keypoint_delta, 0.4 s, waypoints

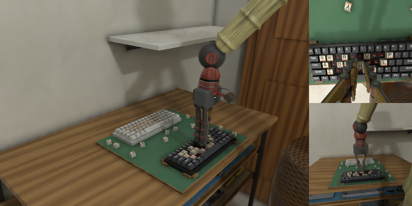R 176 438 798, -1 100 -1, 67 1 74, 14. Camera 512, 1 37 93, 100 -2 0

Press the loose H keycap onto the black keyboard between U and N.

R501503502505499504499499497
